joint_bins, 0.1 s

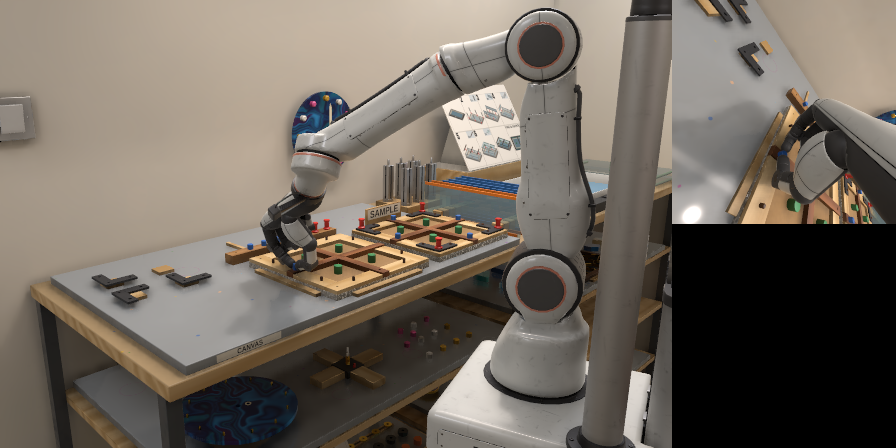R joints -6 -2 124 -59 44 39, 560 -49 883, -10 -28 -95, 96 -29 -1, 0, tips 24 51 154, 26 80 156, 9 64 89, -15 61 80, -31 60 73. Torso joints 381. Base. Camera -116 979 1312, 48 -84 -26, -87 -49 -1

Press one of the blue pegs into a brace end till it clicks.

128 128 128 128 128 128 0 128 128 128 128 128 128 128 128 128 128 128 128 128 128 128 128 128 128 128
